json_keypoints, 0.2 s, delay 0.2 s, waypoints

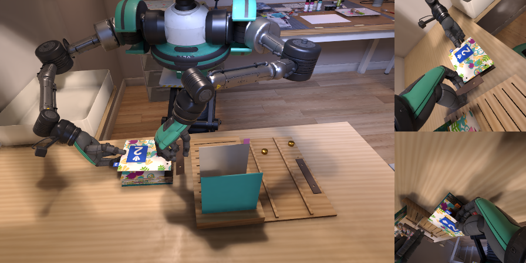R 511 -148 65, -16 99 -5, 8 -4 -100, 0, tips 14 41 124, 23 54 125, 7 52 125, -10 43 56, -22 42 51. L 540 37 110, -4 23 -97, -16 96 24, 17, tips 15 -31 124, 24 -64 125, 7 -63 125, -10 -42 56, -22 -42 51. Base. Camera 990 154 570, -76 -11 -64, -12 99 -3
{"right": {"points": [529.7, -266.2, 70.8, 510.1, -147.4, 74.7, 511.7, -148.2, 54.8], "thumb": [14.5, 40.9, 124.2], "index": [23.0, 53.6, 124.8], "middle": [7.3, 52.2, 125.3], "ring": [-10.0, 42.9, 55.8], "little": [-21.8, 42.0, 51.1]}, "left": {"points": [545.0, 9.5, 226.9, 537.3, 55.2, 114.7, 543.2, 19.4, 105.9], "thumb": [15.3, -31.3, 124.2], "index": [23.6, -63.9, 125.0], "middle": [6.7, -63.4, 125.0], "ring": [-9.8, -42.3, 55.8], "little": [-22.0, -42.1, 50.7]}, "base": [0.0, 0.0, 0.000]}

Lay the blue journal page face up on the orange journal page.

{"right": {"points": [529.2, -266.1, 63.4, 509.9, -147.3, 67.2, 511.4, -148.1, 47.3], "thumb": [15.2, 57.7, 117.6], "index": [21.8, 46.7, 122.9], "middle": [5.3, 43.9, 121.4], "ring": [-10.1, 43.2, 55.6], "little": [-21.3, 41.6, 52.0]}, "left": {"points": [544.6, 9.1, 227.6, 538.1, 47.7, 113.6, 541.7, 26.1, 108.3], "thumb": [16.7, -44.7, 120.4], "index": [22.7, -58.6, 123.4], "middle": [6.3, -57.0, 122.4], "ring": [-9.9, -41.7, 56.1], "little": [-21.3, -41.3, 51.1]}, "base": [0.0, -0.2, 0.000]}
